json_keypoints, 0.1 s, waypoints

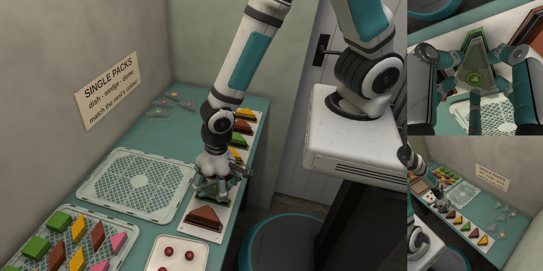R 379 222 45, 0 0 -100, 95 30 0, 56, tips 0 -35 146, 35 -11 146, 22 29 146, -21 29 146, -34 -11 146. Base. Camera 234 736 662, 26 -74 -62, -94 -33 0
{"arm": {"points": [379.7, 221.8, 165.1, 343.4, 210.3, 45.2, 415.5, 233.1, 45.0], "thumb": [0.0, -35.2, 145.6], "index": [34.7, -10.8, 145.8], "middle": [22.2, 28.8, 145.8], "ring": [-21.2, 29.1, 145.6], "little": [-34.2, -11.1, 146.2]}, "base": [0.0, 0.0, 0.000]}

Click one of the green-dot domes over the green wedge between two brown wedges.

{"arm": {"points": [378.8, 221.0, 159.0, 349.9, 211.8, 39.0, 407.4, 230.0, 39.0], "thumb": [0.0, -27.8, 143.0], "index": [20.8, -9.7, 140.8], "middle": [12.9, 20.5, 141.7], "ring": [-13.3, 20.7, 141.6], "little": [-19.8, -6.1, 141.2]}, "base": [-0.1, -0.1, 0.000]}
